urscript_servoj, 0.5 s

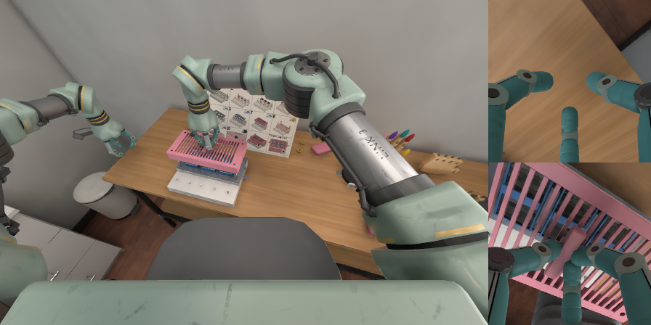R joints 100 -11 -106 62 -101 95 -33, 517 131 163, 0 0 -100, -27 -96 0, 7, tips 0 -17 145, 6 6 143, -6 6 143. L joints 95 51 -116 57 -102 83 42, 577 514 80, 5 5 -100, 47 88 6, 37, tips 0 27 147, 23 -13 147, -23 -13 147. Torso joints 343. Base. Head 0 52. Camera 102 4 591, 61 0 -79, 0 -100 0
servoj([1.7535, -0.1871, -1.8458, 1.0818, -1.7639, 1.6556, -0.5800]) # right
rq_move(242) # right
set_thumb([0.000, -0.017, 0.145]) # right
set_index([0.006, 0.006, 0.143]) # right
set_middle([-0.006, 0.006, 0.143]) # right
servoj([1.6504, 0.8921, -2.0275, 0.9934, -1.7761, 1.4460, 0.7327]) # left
rq_move(189) # left
set_thumb([0.000, 0.027, 0.147]) # left
set_index([0.023, -0.013, 0.147]) # left
set_middle([-0.023, -0.013, 0.147]) # left
set_torso([0.343])
set_base([0.000, 0.000, 0.0000])
set_head([-0.0008, 0.9055])

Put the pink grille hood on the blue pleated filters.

servoj([1.7327, -0.1721, -1.8489, 1.0983, -1.7722, 1.6315, -0.5659]) # right
rq_move(229) # right
set_thumb([0.000, 0.013, 0.125]) # right
set_index([-0.002, -0.016, 0.131]) # right
set_middle([0.004, -0.017, 0.128]) # right
set_index([0.022, -0.013, 0.147]) # left
set_middle([-0.023, -0.013, 0.146]) # left
set_base([0.000, 0.000, 0.0001])
